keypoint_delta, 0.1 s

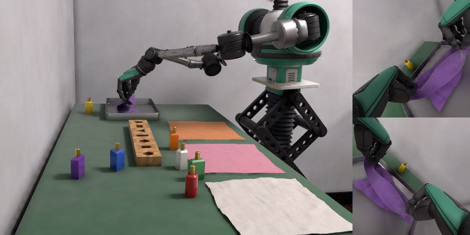R -208 287 1643, -6 100 -4, -94 -7 -34, 0, tips 16 39 125, 21 51 126, 7 52 126, -12 47 121, -27 48 109. L -204 285 1456, -9 100 1, 98 9 -16, 0, tips 14 -42 124, 21 -48 125, 4 -51 126, -13 -46 122, -28 -49 109. Base. Camera 370, 1 24 97, 100 -5 0

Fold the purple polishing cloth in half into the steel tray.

R501482500494499499494498499t504541477i498477489m498487493r500500500l500500500 L503481498494501501494500501t506463478i497521488m501514493r500499500l500499500
